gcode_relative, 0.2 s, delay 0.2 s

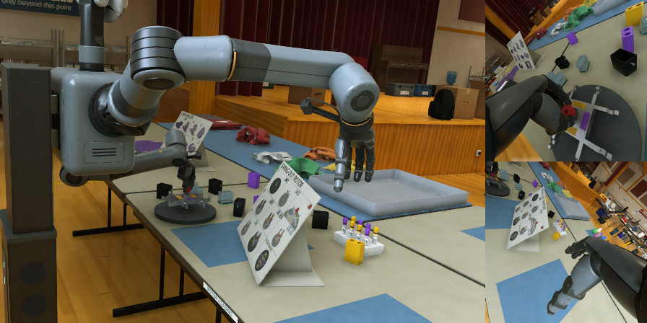R 440 -558 1182, -1 0 -100, 84 54 -1, 96, tips 17 -13 122, 29 106 123, 6 107 125, -18 107 121. L 481 310 911, 2 0 -100, -66 -75 -1, 21, tips 17 -28 123, 25 -65 124, 6 -66 124, -13 -42 57. Base. Camera -249 -1249 1425, 51 83 -23, 86 -51 8

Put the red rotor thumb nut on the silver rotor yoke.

T2 G91 G1 X-0.1 Y0.0 Z-0.6 A0.0 B0.0 C0.0 S6.1
